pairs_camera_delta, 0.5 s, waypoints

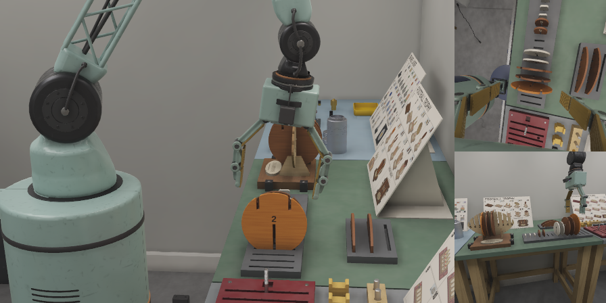R 112 83 1592, -11 94 33, 98 15 -10, 161. Base. Camera 700, -3 -95 -29

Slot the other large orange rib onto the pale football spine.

position x=-6 y=+88 z=+26 rotation rx=-1.3 ry=+0.0 rz=-0.4 | base forward=+0 left=+0 turn_left=+0.0
